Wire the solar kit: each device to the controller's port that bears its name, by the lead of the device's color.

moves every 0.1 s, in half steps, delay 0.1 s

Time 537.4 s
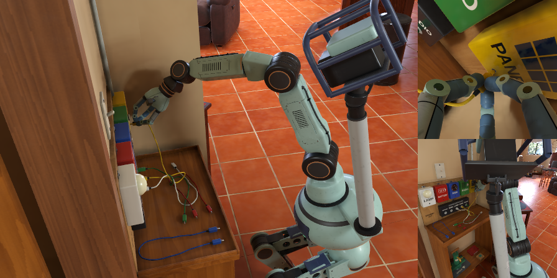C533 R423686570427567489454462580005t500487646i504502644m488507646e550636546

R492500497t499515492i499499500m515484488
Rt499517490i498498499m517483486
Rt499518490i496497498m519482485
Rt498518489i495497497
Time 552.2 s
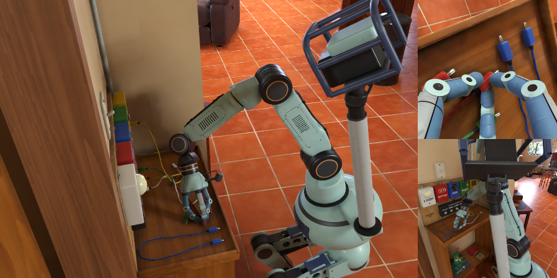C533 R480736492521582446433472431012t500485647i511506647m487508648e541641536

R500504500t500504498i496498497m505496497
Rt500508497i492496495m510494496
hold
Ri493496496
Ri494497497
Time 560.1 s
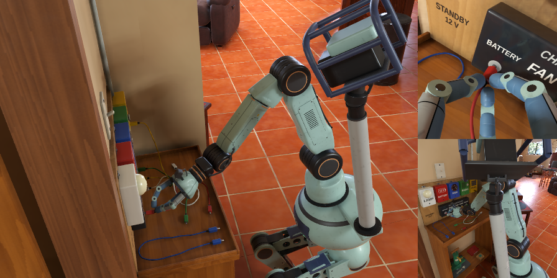C533 R446720489421539452455518588006t500489646i509506646m490506647e554634537

R497504498t500504500i496497500m504497500
R492500497t500504500i496497500m499500500
R490496498t500499500i495497500
R487494498i494497499m500501499
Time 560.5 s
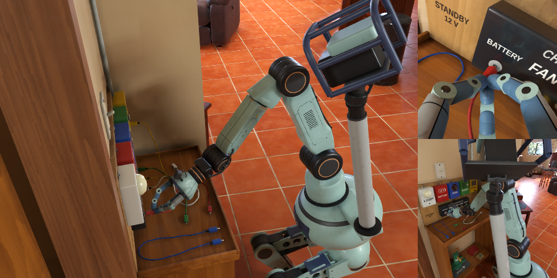C533 R445721489421539452455518588001t500492647i506504648m491504647e553635536

R485494497t500502499i497498498m503499499
R483494496t500508497i492495494m509497496
R481496496
R478498497
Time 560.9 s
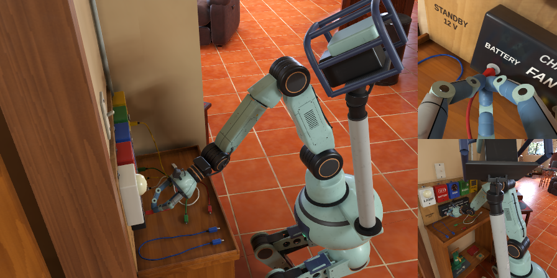C533 R444719489421539452455518588000t500491647i502501646m490504647e553635536

hold
hold
R494500498
R504500501500500500500t500504498i498498498m507497497
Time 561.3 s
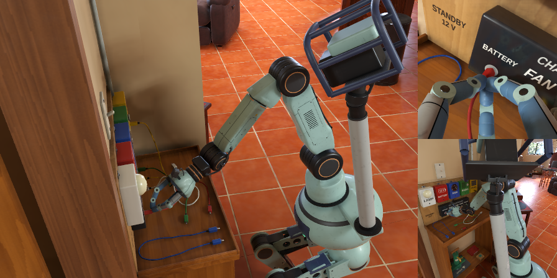C533 R444719489422539452455518588000t500491647i502503646m490504647e553635536

R510500502t500496499i507503500m499502499
R517498504502498501500t500495500i508503501m498502500
R533488509505494503500t500489500i513507501m491505500
R548480512513488506500
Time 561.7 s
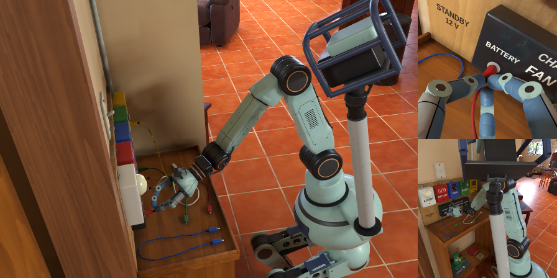C533 R446719490422539451454517587008t500487646i509505646m489506646e555634537

R551476514531470515500i507504500
R547478513551454521500
R541482512562448524500m499501500
R536484511566448524500
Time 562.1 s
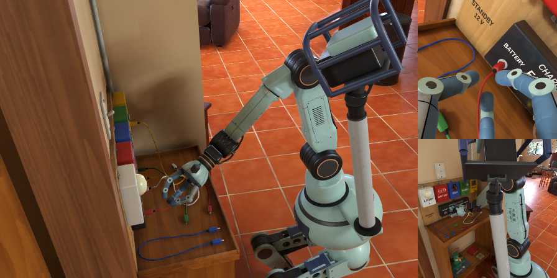C533 R457714492430545445433487573024t500480647i517510647m482510646e565630540

R535490513562444524500
R532498513557436520500
R520512509549428510500
R510528507543424498500
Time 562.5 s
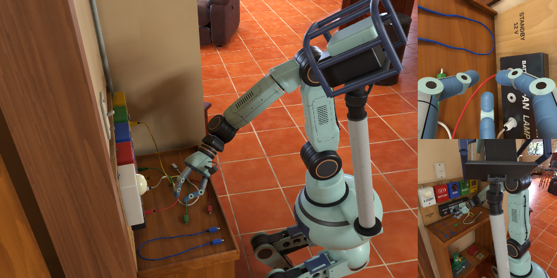C533 R465713495447560440417450524025t500480647i518510647m482510646e572629541

R504538505537424489500
R501540506530430482500
R499546504521446478500
R499552502515462476500
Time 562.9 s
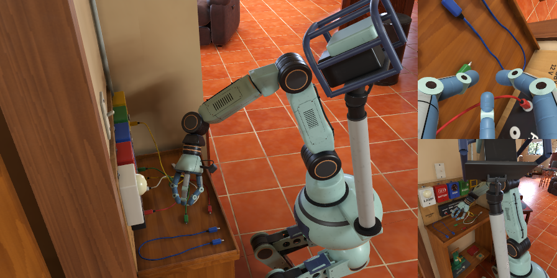C533 R467721496486578440415459466025t500480647i518510647m482510646e556633539

R501550498508480481500
R501542498504494488500
R500526500
hold
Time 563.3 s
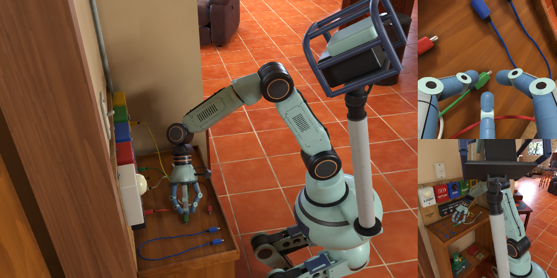C533 R468731496504582443416471453025t500480647i518510647m482510646e543640538

R500500500500500500500
hold
R500502500
R496508499
R494512498498500499500
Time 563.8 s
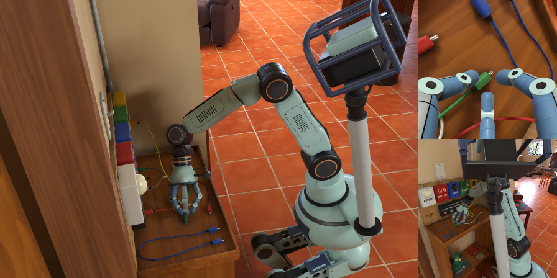C533 R468732496504582443416471453025t500480647i518510647m482510646e542640538

R496516499
R497518500
R500516500
R500512500
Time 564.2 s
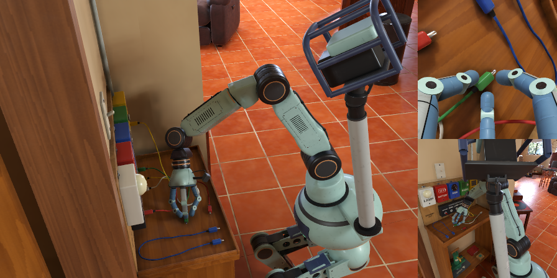C533 R467734496504582443416472454025t500480647i518510647m482510646e540641538

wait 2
Rt500498501
hold
Rt500503501i496497500m504498500
hold
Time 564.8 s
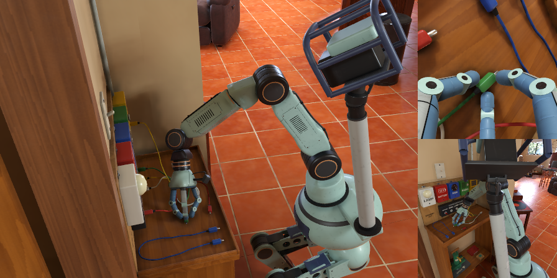C533 R467736496504582443416472454024t500481646i518510647m482510646e539642538

Rt500504500i496497500m504498500
Rt500505500i495497500m504497500
Rt500505500i495498500m504497500
Rt500499500i495497500m499500500
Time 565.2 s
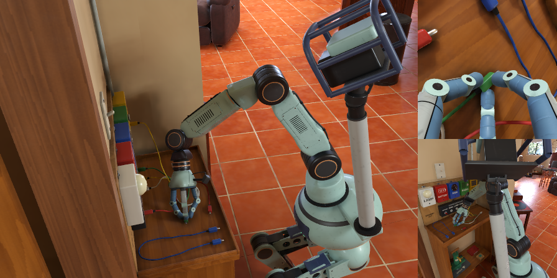C533 R467736496504582443416472454013t500486647i512507647m486509647e539642538

Ri495497500
R500504500t500506498i494497497m507495497
Rt500509497i493496495m510494496
hold
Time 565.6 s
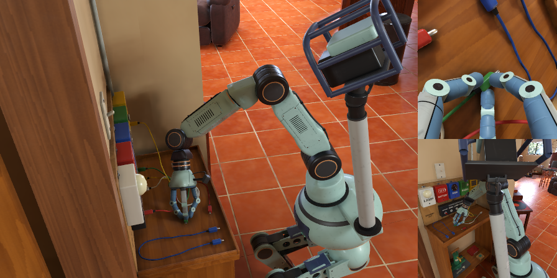C533 R467736496504582442416471454011t500487647i510506647m487508647e539642538

Ri493496496
Rt500507497i493496496m509493495
Rt500508496i492496496m510492494
R501504498t500509495i491495495m511492493
R501502498t500510495i491495495m512491492
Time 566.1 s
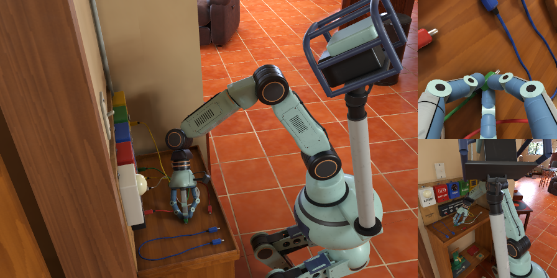C533 R467736496504582442416471454008t500488647i507504645m488509647e539642538

R501492498i491494495m513490492
R501480498t500511494i490494494m514490491
R500466500t500512494m515489491
R498462499
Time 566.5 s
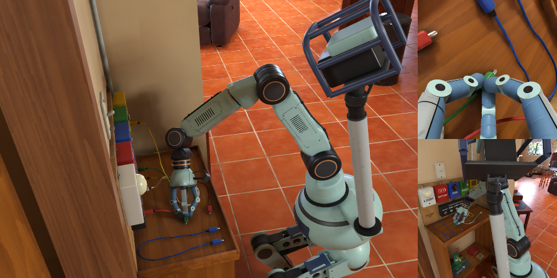C533 R467734496504582442416471454004t500488646i503502642m489509647e540641538

R500474500
hold
hold
hold
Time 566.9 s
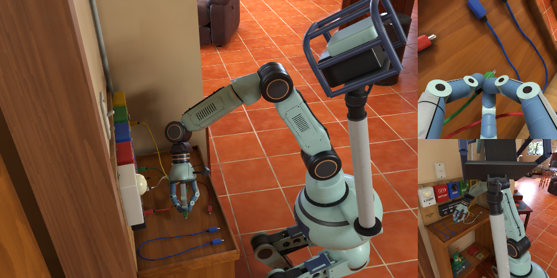C533 R467729496504582443416471454003t500488646i502501642m489509647e542640538

R500474500500500507500t500513494i493496496m516488490
R499444502498502513500
R501416506499502519500
R500402510499502522500
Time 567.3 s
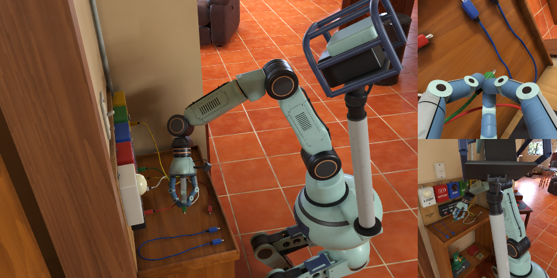C533 R467721496498581442418466455002t500488647i501501642m489509647e546638538

R498396516500504524500
R495396524500508524500
R493404534499524522500
R491408547498542516500
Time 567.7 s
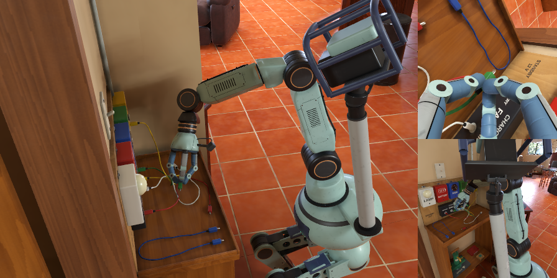C533 R465699500481580443423452459002t500488647i501501642m489509647e561632540

R489422561495558511500
R484438574490572508500
R482458588485580504500
R478476597480584501500
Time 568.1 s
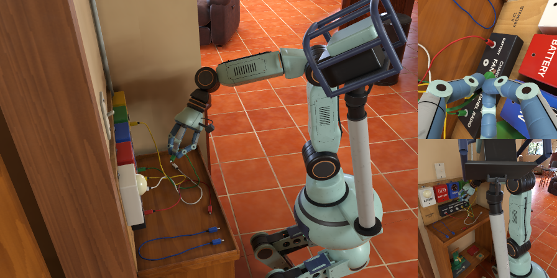C533 R462683515451574455417445500002t500488647i501501642m489509647e577628539

R469492596476582500500
R459502593473580500500
R442510582473570500500
R428518567473560500500
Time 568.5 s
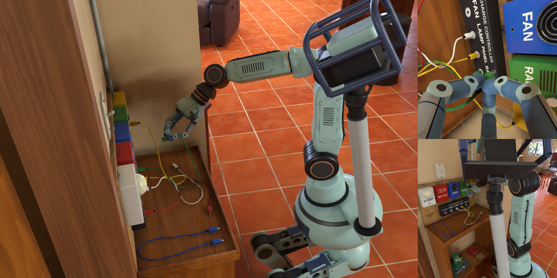C533 R454681536430568477433451556002t500488647i501501642m489509647e584628537

R419522546476544503500
R422524521483528503500
R436522504490514500500
R453518497
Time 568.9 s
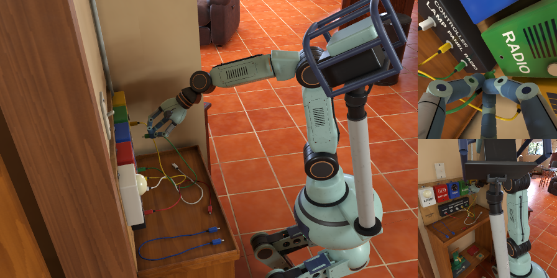C533 R438685544425565487453461579002t500488647i501501642m489509647e571629539

R476510495500498500500
hold
hold
hold
R498500499499500502500
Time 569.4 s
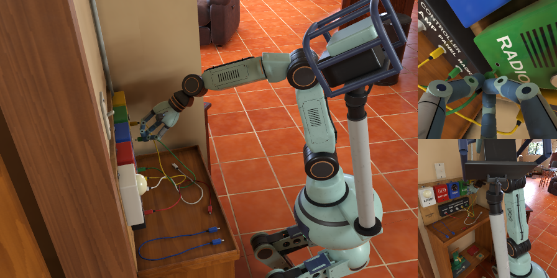C533 R433686544425565486453462579002t500488647i501501642m489509647e565631540

R495500497499500504500
R495500497
R495500497500498503500
R492500497
